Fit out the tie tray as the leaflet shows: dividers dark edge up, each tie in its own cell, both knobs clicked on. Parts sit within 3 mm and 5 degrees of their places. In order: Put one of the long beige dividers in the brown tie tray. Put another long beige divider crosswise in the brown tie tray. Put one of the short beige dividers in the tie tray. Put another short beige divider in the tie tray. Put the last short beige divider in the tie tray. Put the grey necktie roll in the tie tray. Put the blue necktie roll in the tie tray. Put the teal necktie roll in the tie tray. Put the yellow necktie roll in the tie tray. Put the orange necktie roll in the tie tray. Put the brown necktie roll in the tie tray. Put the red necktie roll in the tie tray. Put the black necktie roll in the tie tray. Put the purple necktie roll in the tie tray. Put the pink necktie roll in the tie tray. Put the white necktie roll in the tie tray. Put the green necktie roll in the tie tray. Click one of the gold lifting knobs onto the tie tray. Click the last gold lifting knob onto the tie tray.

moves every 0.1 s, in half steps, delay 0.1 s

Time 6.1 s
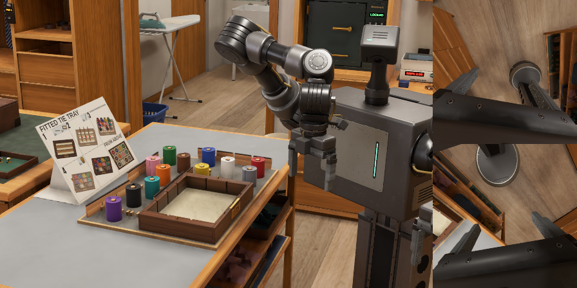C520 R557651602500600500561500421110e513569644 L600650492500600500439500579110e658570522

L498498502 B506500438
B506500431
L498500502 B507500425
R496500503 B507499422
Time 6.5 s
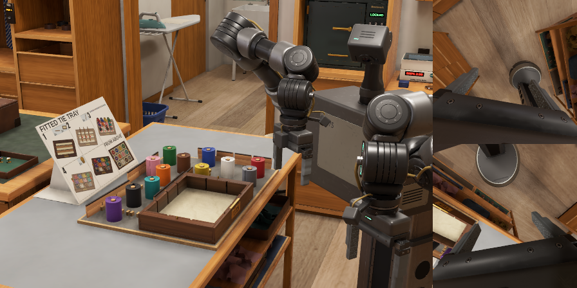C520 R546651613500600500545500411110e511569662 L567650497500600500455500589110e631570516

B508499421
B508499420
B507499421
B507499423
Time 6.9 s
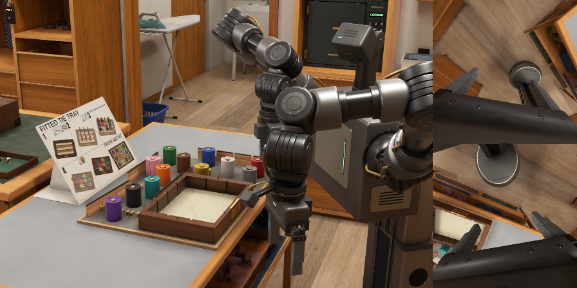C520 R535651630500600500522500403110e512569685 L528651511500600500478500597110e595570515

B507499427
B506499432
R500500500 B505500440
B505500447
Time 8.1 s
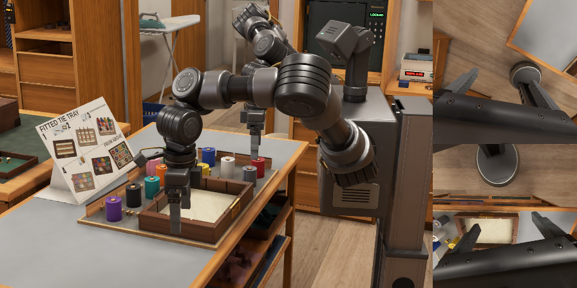C520 R528651657500600500487500401110e527569720 L480650548500600500513500599110e540570530

hold
hold
R500500500
hold
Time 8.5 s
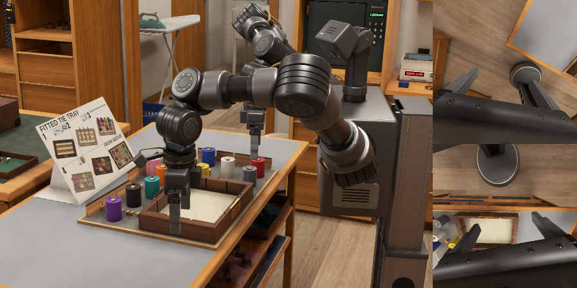C520 R528651657500600500487500401110e527569719 L480650548500600500513500599110e540570530

hold
hold
R492506515500506500460
R485514533500514500460
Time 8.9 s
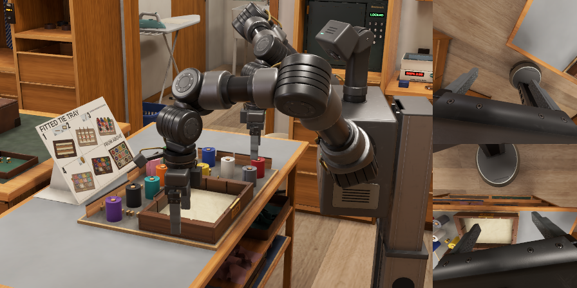C520 R527651657500600500487500401110e527569719 L480650548500600500513500599110e540570530

R475526557500526500460
R466534575500536500460
R462538586500540500460e497520576
R460538586500540500460e508510574
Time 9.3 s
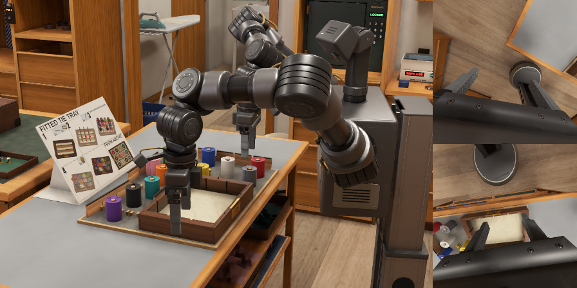C520 R522656669500600500468500405064e525573729 L480650548500600500513500599110e540570530

R462536586500540500460e506516572
R463536583500540500466e500528571
R461538584500538502500
R459540584500538500500
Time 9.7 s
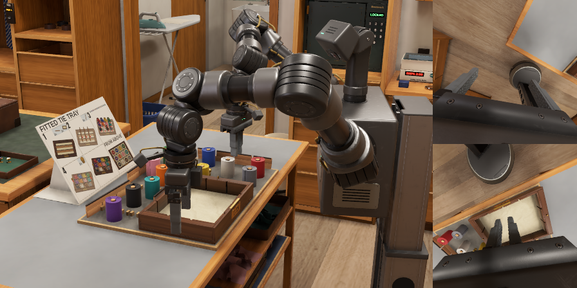C520 R514664686501600500443500418008e525577744 L480650548500600500513500599110e540570530

R459538584500540500500
R460538586500540500500e510532561
R461538584502540502500e519514552
R463536583502540502500e520514547
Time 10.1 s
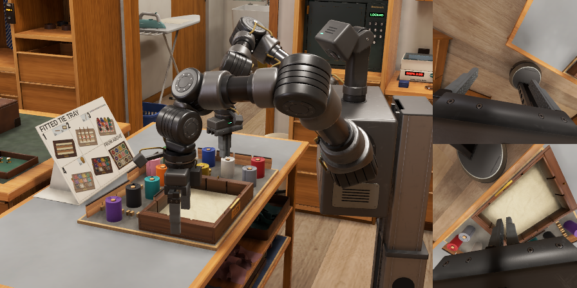C520 R505672704501600499422500437007e526584758 L480650548500600500513500599110e540570530

R461536584500540502500e517524550
R461538584500540500500
R460540586500540500500
R461538584500538500500
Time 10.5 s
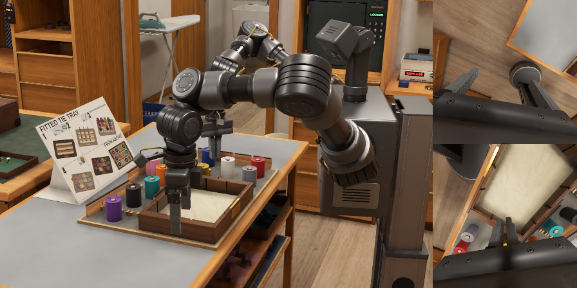C520 R498680720501600500408500461007e529589768 L480650548500600500513500599110e540570530

R462538586502540502500
R462538586502540502500
R459538584500540502500
R459538584500540500500
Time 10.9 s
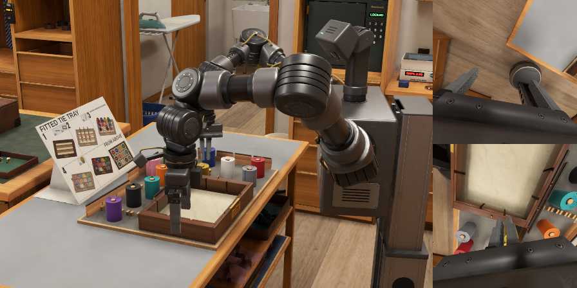C520 R489688738500600500401500488007e531597776 L480650548500600500513500599110e540570530

R459538584500540500500
R459538584502540502500
R461538584502540502500
R463536581500538502500
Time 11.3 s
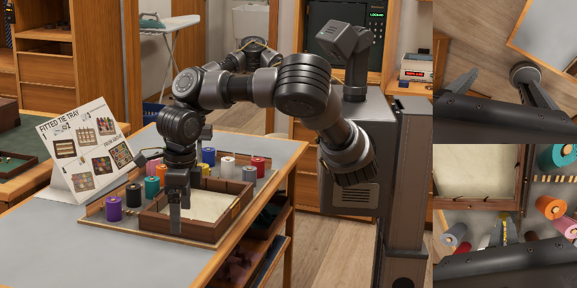C520 R481696755501600500401501517007e532604781 L480650548500600500513500599110e540570530

R471530566500530502500
R477520546500520502500
R488510522500510500500
hold
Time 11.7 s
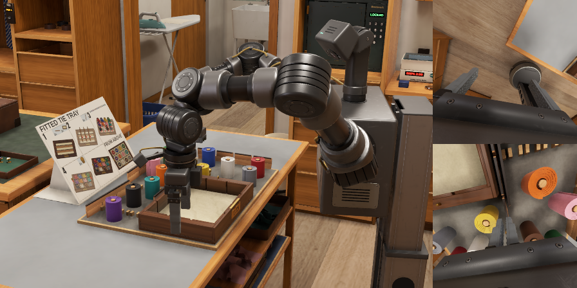C520 R476701767500600499406500535007e531610783 L480650548500600500513500599110e540570530

hold
R500498498502500502500
hold
R500500500500500500500
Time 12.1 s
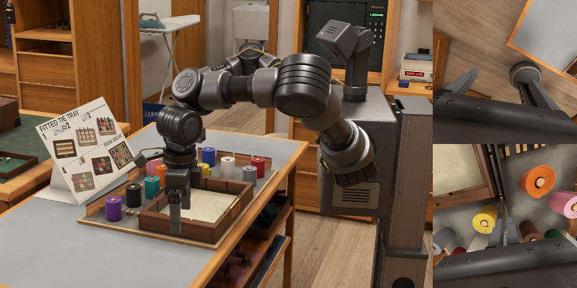C520 R475701767500600500407500536007e531610782 L480650548500600500513500599110e540570530

hold
hold
R498510498
R498522498
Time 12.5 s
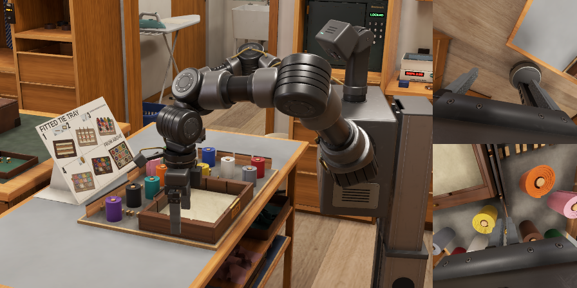C520 R475701767500600500407500536007e531610782 L480650548500600500513500599110e540570530

R498528500500502500500
R498526500
R498520500
R500512500
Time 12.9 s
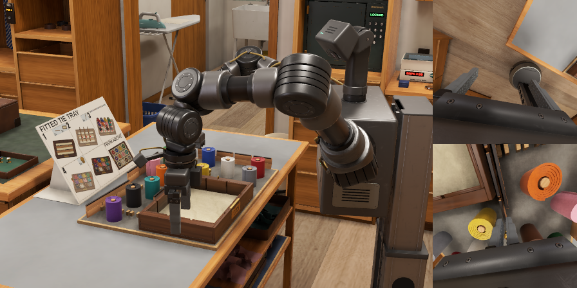C520 R475707767500600500407500536007e530613782 L480650548500600500513500599110e540570530

R500506500
hold
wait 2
R500502500
R500504500
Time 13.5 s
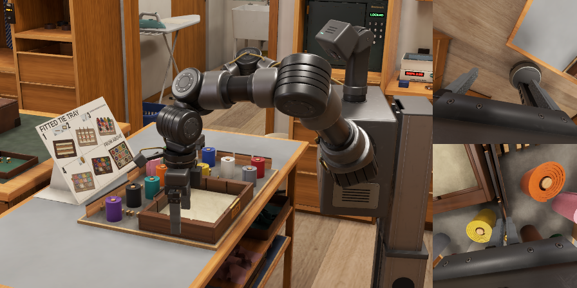C520 R475708767500600500407500537007e529615782 L480650548500600500513500599110e540570530

R502508500
R502510500
R500510500
R500510500
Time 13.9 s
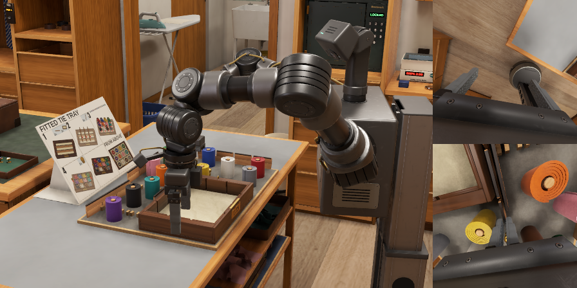C520 R475709767500600500407500536007e529615782 L480650548500600500513500599110e540570530

R500510500
R500510500
R500510500
R500512500
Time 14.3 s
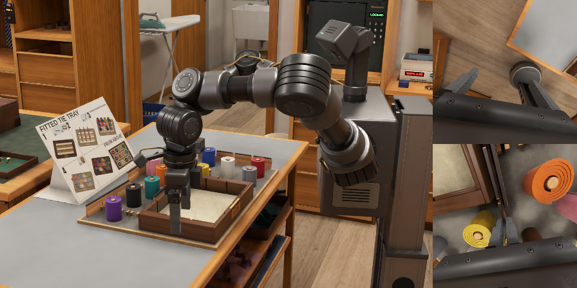C520 R475711767500600500407500537007e529617782 L480650548500600500513500599110e540570530

R500512500
R500510500
R500506500
hold
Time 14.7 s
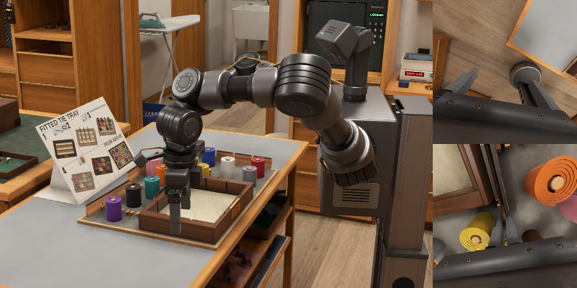C520 R475714767500600500407500537007e528618782 L480650548500600500513500599110e540570530

hold
R500500500500500500492
hold
hold
hold
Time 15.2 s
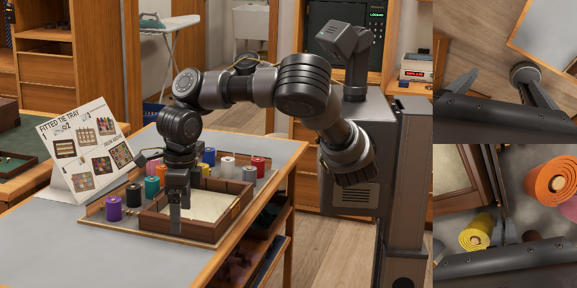C520 R475714767500600500407500537004e528618782 L480650548500600500513500599110e540570530

hold
hold
R502478500
R500452500
R500418500
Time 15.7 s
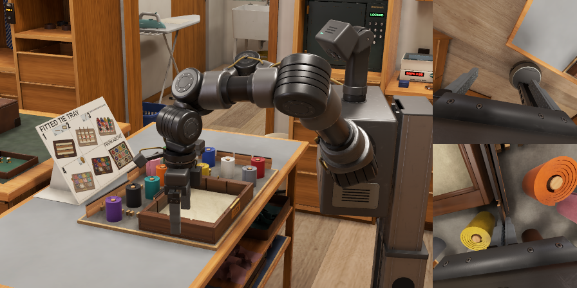C520 R475711767500600500407500536004e529618782 L480650548500600500513500599110e540570530

R502398498
R512404486
R523430470
R543466444
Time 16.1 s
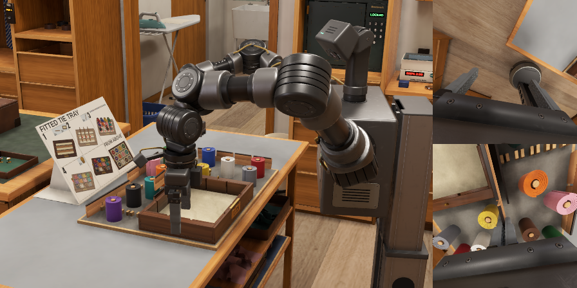C520 R476693765500600500407500536004e532607782 L480650548500600500513500599110e540570530

R560494423
R572508409e512494508
R575510404e502496500
R576510400e492496491
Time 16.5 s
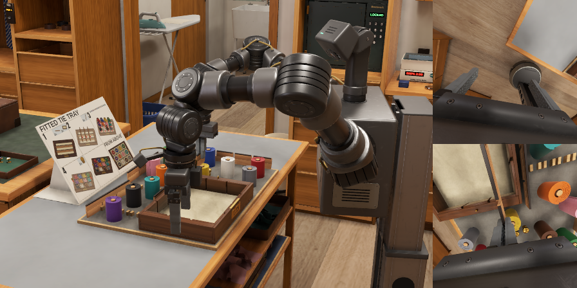C520 R488692750500600501407499537004e535604784 L480650548500600500513500599110e540570530

R573512405e483498483
R568510409
R560512421
R540518449
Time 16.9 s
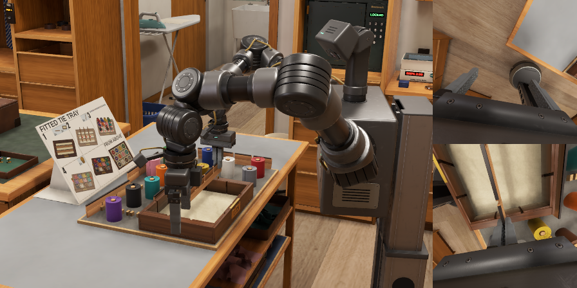C520 R503693731500600501407499536004e532603781 L480650548500600500513500599110e540570530

R520524474
R505518493
hold
hold
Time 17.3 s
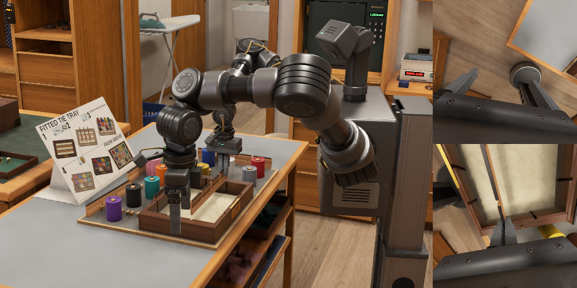C520 R506697726500600500407500537004e529605778 L480650548500600500513500599110e540570530

hold
hold
R500506498
R500512498
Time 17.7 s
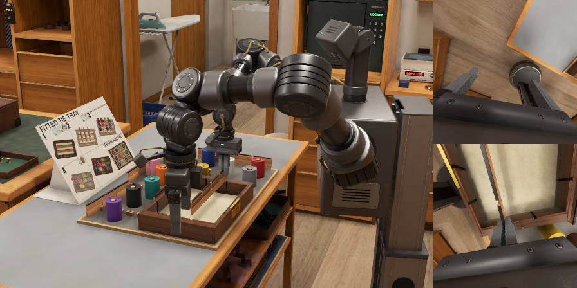C520 R506697726500600500407500537004e529605778 L480650548500600500513500599110e540570530

R500518498
R500520500
R500524500
R500530500
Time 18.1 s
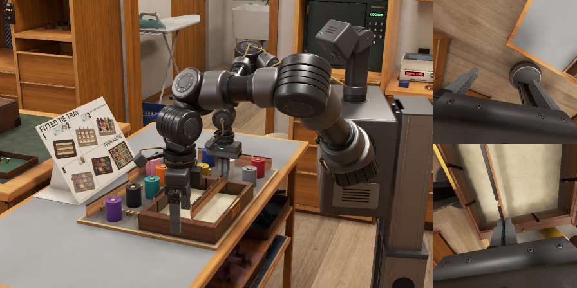C520 R506700726500600500407500537004e528608778 L480650548500600500513500599110e540570530

R500536500
R500538500
R500536500
R500532500
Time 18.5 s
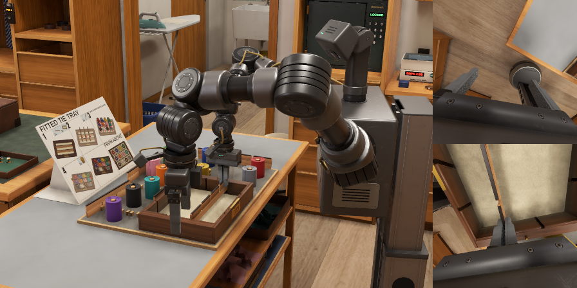C520 R506708726500600500407500537004e526613777 L480650548500600500513500599110e540570530

R502520500
Re500498500
hold
R500500500
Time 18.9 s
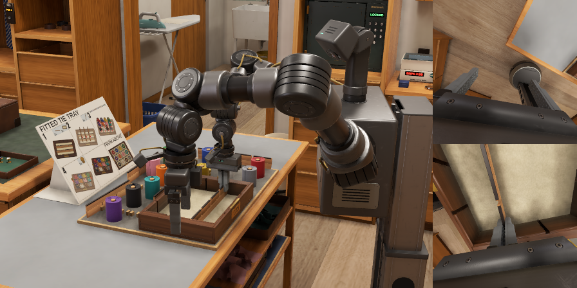C520 R506712726500600500407500537004e525616777 L480650548500600500513500599110e540570530

hold
R500500500500500500514
hold
hold
hold
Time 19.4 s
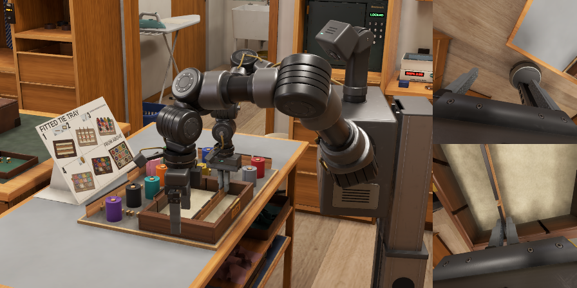C520 R506712726500600500407500537015e525615777 L480650548500600500513500599110e540570530

hold
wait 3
R500482500
R500460502
R501442504500502500500
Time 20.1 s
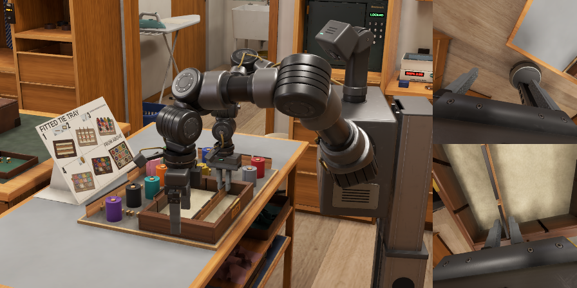C520 R506709726500600500407500537018e525615777 L480650548500600500513500599110e540570530

R502438512500506500506
R501458532500516500500
R503484552500528500500
R505500568500536500500
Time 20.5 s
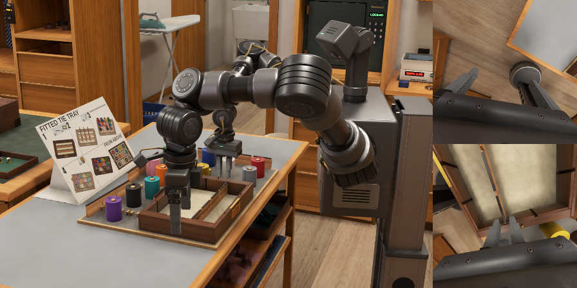C520 R507700730500600500410500544024e530608780 L480650548500600500513500599110e540570530

R505502576500538500500
R505502576500538500500e553506548
R507502576500538500500e551502540
R506500574500538500500e551506538
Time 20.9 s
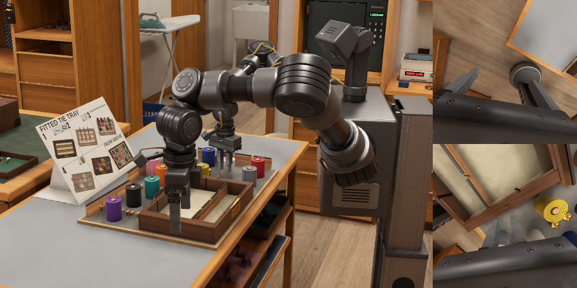C520 R507700745500600500425500566024e540609790 L480650548500600500513500599110e540570530

R505500576500540500500
R505502576502540500500
R505502576502540500500
R505500576500538500500
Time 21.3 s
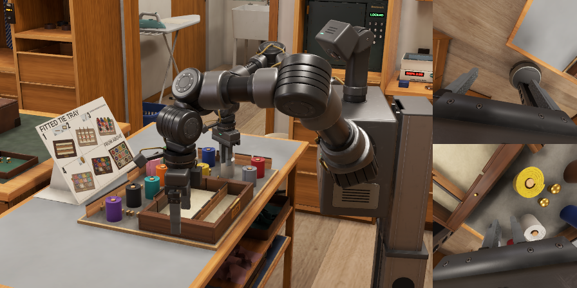C520 R508700760500600500446500584024e550611798 L480650548500600500513500599110e540570530

R505500576500538500500
R505502576502538500500
R505502576502540500500
R505502576500540500500
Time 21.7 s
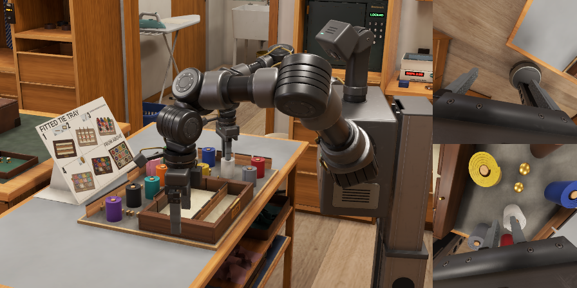C520 R509700776500600500471500596024e559615803 L480650548500600500513500599110e540570530

R504500574500538500500e531506513
R507500576502538500500e528504511
R504500574502540502500e526504510
R504502574502540500500
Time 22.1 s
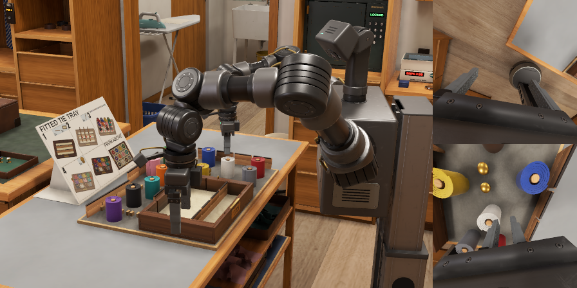C520 R510701792500600499498501600024e566616806 L480650548500600500513500599110e540570530

R505502576500538500500
R505502576500538500500
R506502574502538500500
R504500558502530500500
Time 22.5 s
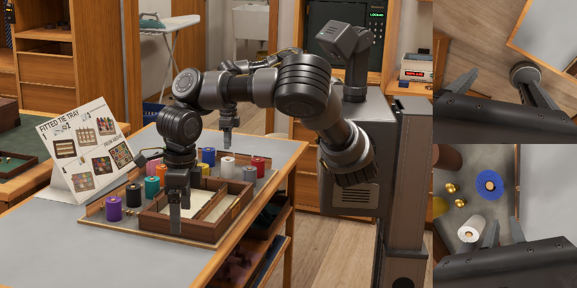C520 R511701807500600499526501597024e569618808 L480650548500600500513500599110e540570530

R503500540502520500500
R501500520502510500500
hold
hold
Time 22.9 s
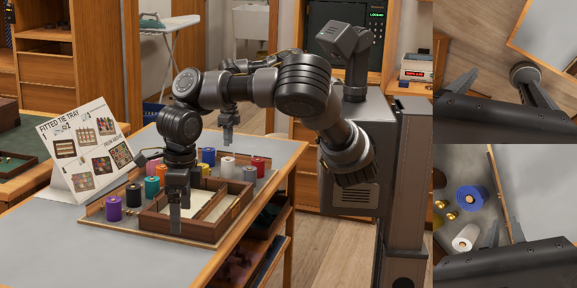C520 R512701814500600500538500593024e570619808 L480650548500600500513500599110e540570530

hold
hold
R498516498
R497534496500502502500
R498546498
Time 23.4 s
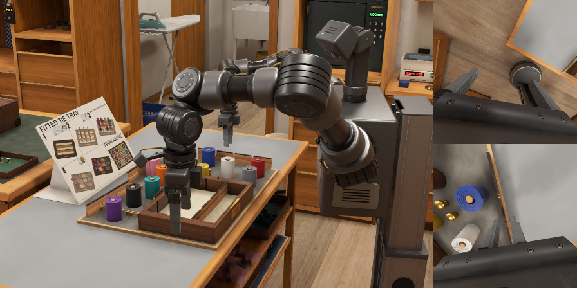C520 R511702814500600500537500593024e569619808 L480650548500600500513500599110e540570530

R498546500
R500542500
R500534500
R500520500
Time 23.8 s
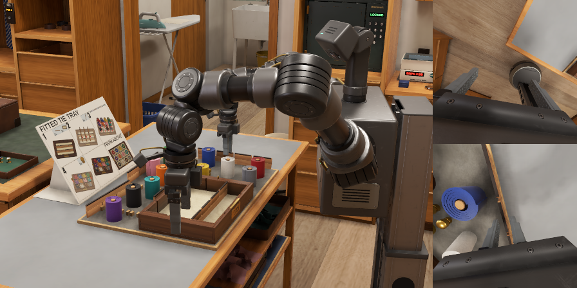C520 R511711814500600500538500592024e568623808 L480650548500600500513500599110e540570530

R500508500
hold
R502500500500500500476
hold
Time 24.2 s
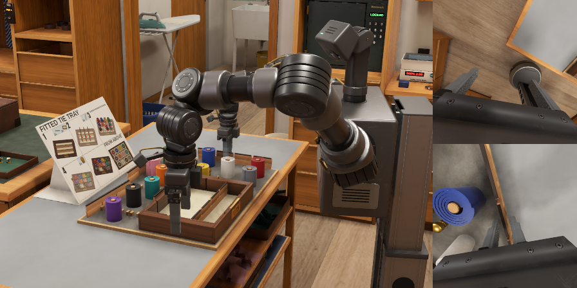C520 R511714814500600500538500592024e568624808 L480650548500600500513500599110e540570530

hold
hold
hold
hold
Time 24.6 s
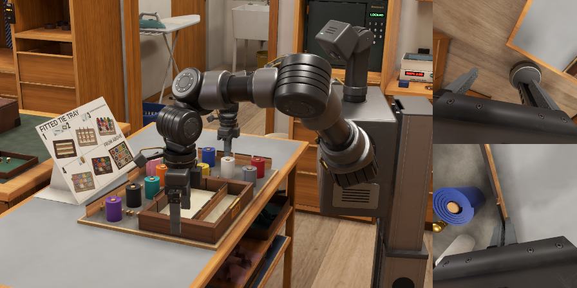C520 R511714814500600500538500592004e568624808 L480650548500600500513500599110e540570530

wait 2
R500478500
R500454498
R497422492500498500500e506464497
R495402481500492500500e501452494
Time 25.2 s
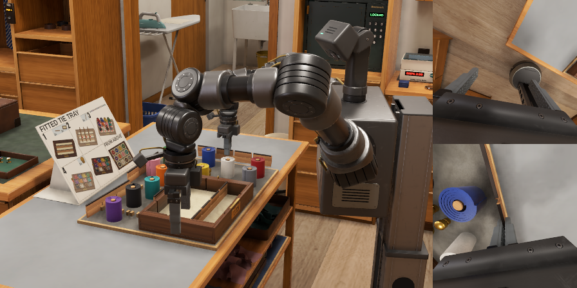C520 R511710814499600500538500592004e569623808 L480650548500600500513500599110e540570530

R487396458500484500500e492440487
R479412435500474498500e481436481
R472442416500466498500e470444477
R470472404500462498500e463458476
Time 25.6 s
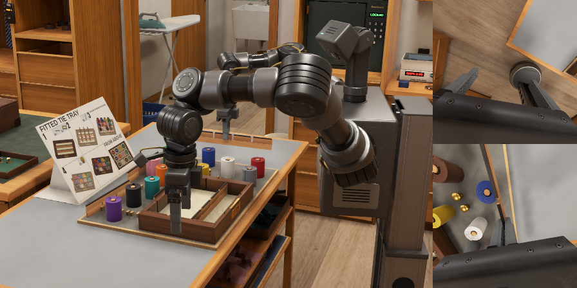C520 R509691806499600500528500596004e568612806 L480650548500600500513500599110e540570530

R469494398500460498500e455474475
R466504396498460500500e451482474
R467508398498460500500e446486471
R466508396498460500500e441486465
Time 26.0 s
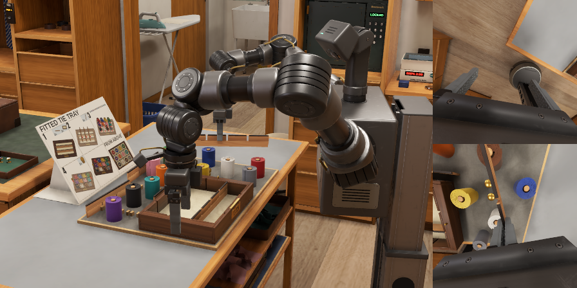C520 R502688786500600501501499600004e559605801 L480650548500600500513500599110e540570530

R466506396498460500500e438486460
R466506396498460500500
R466506396500458500500
R466506396500460500500
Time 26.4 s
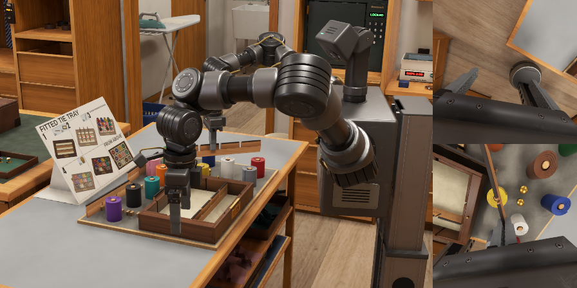C520 R496689765500600500473500596004e547602793 L480650548500600500513500599110e540570530

R468508396498460500500
R468508396498460500500
R467506398498460502500e437490429
R467506398500460502500
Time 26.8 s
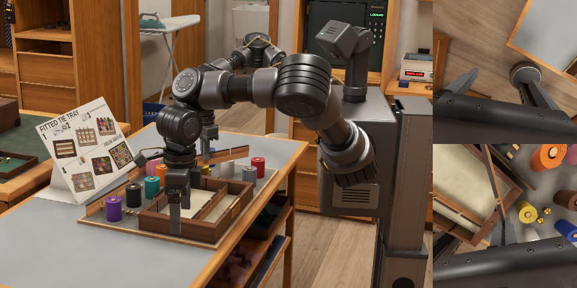C520 R489691744500600500447500585004e533601781 L480650548500600500513500599110e540570530

R468506396500458500500
R469506398500460500500
R466506396498460500500
R467506398498460500500
